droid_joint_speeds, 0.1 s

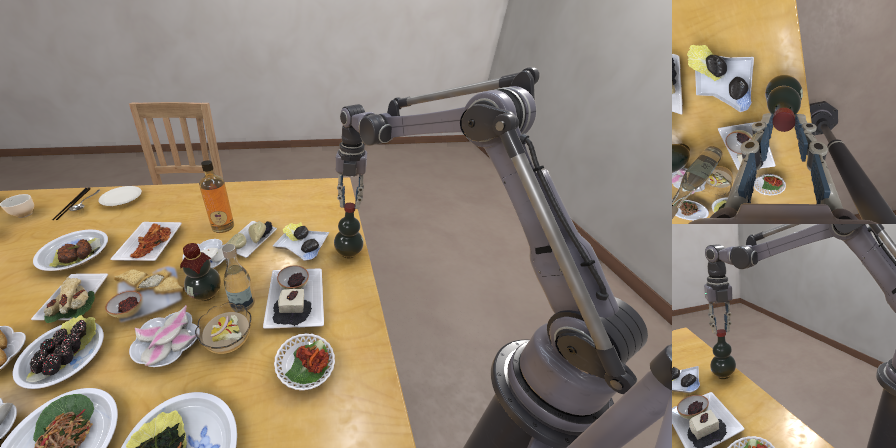R joints 15 46 111 0 90 -141, 573 -158 198, 0 0 -100, -81 -59 0, 30. Camera 61 418 682, 57 -57 -59, -71 -70 0

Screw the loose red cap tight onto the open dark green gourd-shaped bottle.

[0.00, 0.02, 0.05, 0.00, 0.00, 0.00, 1.00]
